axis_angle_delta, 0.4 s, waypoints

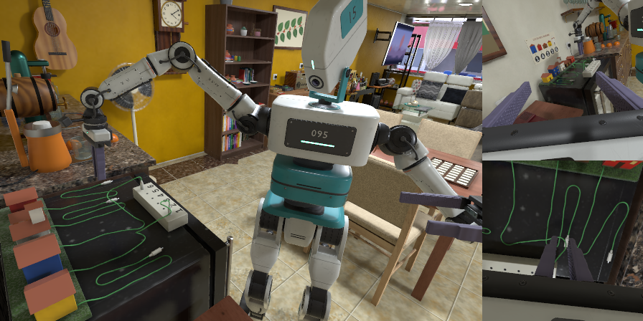R 321 -687 131, 8 -2 -100, -52 -85 -2, 21. L 422 213 291, 7 -99 -7, -99 -6 -15, 128. Base. Camera 962 -28 590, -88 -23 -42, -28 96 7

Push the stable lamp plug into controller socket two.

right position: -0.3 -1.3 -3.0; rotation: 0.04 0.64 -0.77 3.7
left position: 0.0 0.1 0.0
base: 0.0 0.0 -0.1
